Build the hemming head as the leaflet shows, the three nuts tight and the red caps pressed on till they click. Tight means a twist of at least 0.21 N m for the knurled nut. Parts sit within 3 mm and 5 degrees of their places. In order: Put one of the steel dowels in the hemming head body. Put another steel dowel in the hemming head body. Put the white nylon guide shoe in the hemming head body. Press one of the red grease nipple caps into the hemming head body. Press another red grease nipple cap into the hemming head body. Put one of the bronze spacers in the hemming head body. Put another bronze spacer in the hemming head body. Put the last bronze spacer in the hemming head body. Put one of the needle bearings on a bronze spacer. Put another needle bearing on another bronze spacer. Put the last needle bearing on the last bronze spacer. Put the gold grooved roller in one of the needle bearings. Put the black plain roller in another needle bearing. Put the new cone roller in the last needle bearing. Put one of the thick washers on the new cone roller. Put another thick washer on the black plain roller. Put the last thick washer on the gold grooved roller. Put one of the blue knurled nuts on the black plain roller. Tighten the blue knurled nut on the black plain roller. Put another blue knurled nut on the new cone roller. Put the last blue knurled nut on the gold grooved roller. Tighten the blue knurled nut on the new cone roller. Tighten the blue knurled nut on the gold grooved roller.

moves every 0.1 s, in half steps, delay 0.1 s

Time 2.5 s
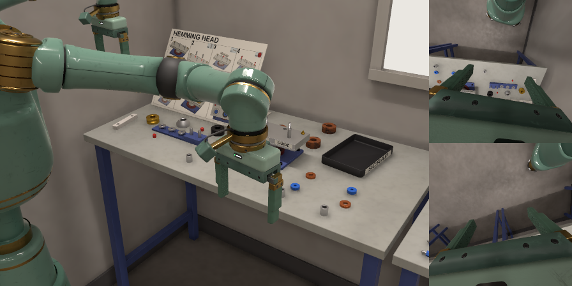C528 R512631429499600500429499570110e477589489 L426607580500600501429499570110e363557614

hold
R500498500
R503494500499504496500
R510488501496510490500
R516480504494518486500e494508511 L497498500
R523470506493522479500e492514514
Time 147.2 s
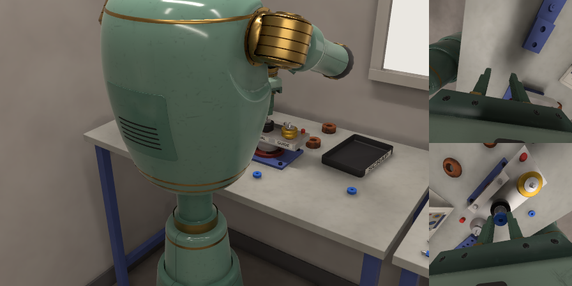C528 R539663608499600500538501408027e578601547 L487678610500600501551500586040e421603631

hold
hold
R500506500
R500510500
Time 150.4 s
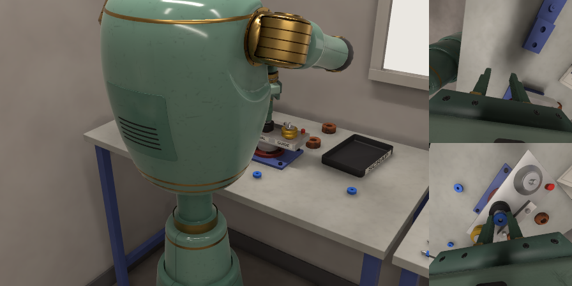C528 R539668609499600500484500599027e578596549 L487678610500600501551500586040e421603631

hold
hold
R503502500501456499515
R503502500501410499509
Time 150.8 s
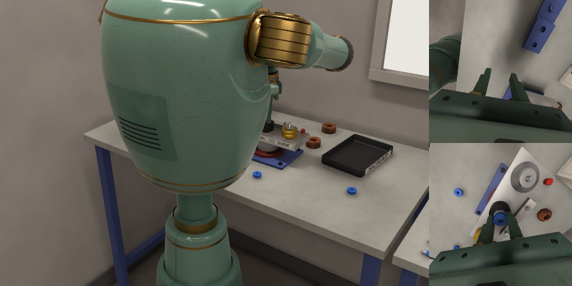C528 R539668609499600500473499596032e578597549 L487678610500600501551500586040e421603631

R503502500500394500500
R500500500500392500500
R499498499500392500500
R499498499499392499500
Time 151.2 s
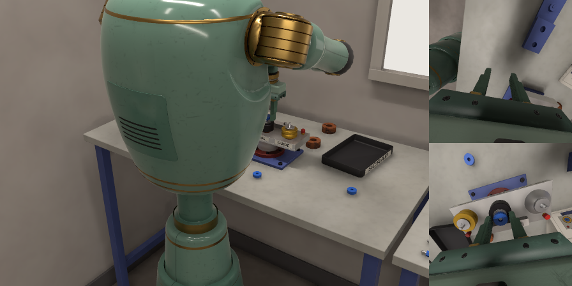C528 R539668609499600500411499546036e578599548 L487678610500600500551500586040e421603631

R500500500500392497500
R500500500500392500500
R500498497500394500500
R500498497500394500500
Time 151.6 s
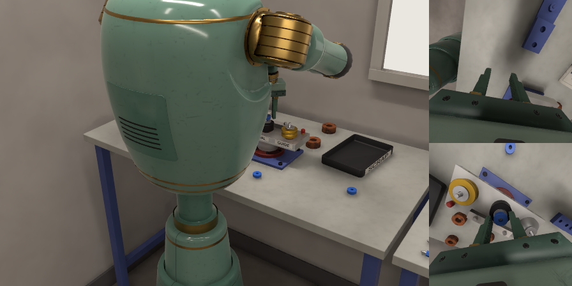C528 R539668609499600500405499468036e577601547 L487678610500600500551500586040e421603631

R500500500500392500500
R500500500500392500500
R500498500501392499500
R500498500501392499500
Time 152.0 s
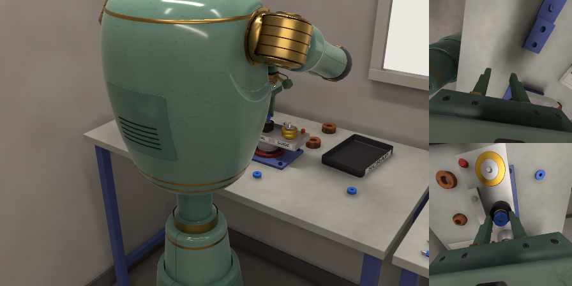C528 R539668609499600501458500409036e577603546 L487678610500600500551500586040e421603631

R499500499500392500500
R499500499500392500500
R499500499500392500500
R500498500501392499500
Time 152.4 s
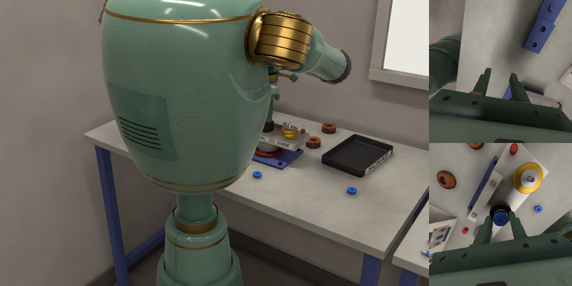C528 R539668609499600500538501407036e576604546 L487678610500600500551500586040e421603631

R500498500501394499500
R500500500500392500500
R499500499500392500500
R499500499500394500500
